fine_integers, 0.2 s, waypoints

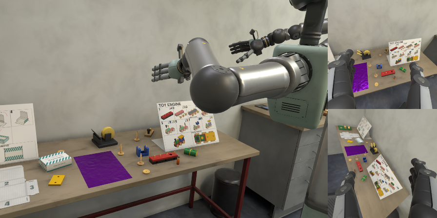R 431 -328 596, 79 38 -48, 57 -74 36, 126, tips 0 -75 145, 23 74 147, 0 74 147, -23 74 147. L 512 172 507, 73 -56 -39, -64 -77 -7, 126, tips 0 76 145, 23 -74 147, 0 -74 147, -23 -74 147. Base. Camera -77 1063 669, 55 -79 -28, -81 -58 7
43112,-32837,59600,-24433,-11364,-15966,12610,0,-7529,14510,2303,7362,14675,0,7362,14675,-2303,7362,14674,51198,17244,50655,22268,-8641,15113,12610,0,7576,14485,2303,-7410,14652,0,-7410,14652,-2303,-7410,14652,0,0,0

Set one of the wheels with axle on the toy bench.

43273,-32815,59565,-24428,-11356,-15970,12610,0,-7528,14510,2303,7360,14675,0,7360,14675,-2303,7360,14675,51341,17270,50599,22272,-8648,15120,12610,0,7576,14485,2303,-7410,14652,0,-7410,14652,-2303,-7410,14652,4721,3837,-766
